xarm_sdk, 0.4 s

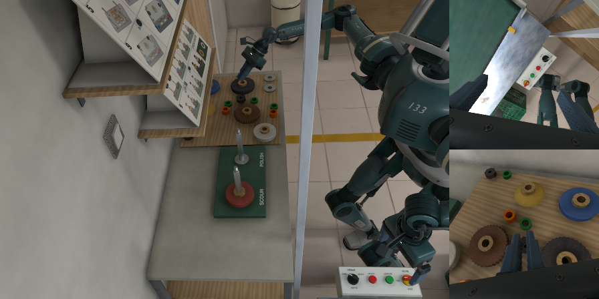R 420 -598 929, 69 10 -71, 14 -99 0, 9. L 349 361 1012, 0 0 -100, 0 -100 0, 110. Base. Camera 781 654 1906, -13 -66 -74, -94 31 -12
right.set_servo_cartesian([420.2, -597.7, 929.1, -179.7, -44.6, 7.8])
right.set_gripper_position(68)
left.set_servo_cartesian([349.1, 360.8, 1011.6, -180.0, 0.0, 0.1])
left.set_gripper_position(850)
base.move(0.0, 0.0, 0.0)

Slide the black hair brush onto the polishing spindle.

right.set_servo_cartesian([419.1, -600.9, 928.6, -179.5, -44.6, 7.7])
right.set_gripper_position(309)
left.set_servo_cartesian([348.9, 360.6, 1011.8, -180.0, 0.0, 0.1])
base.move(0.0, -0.1, 0.0)
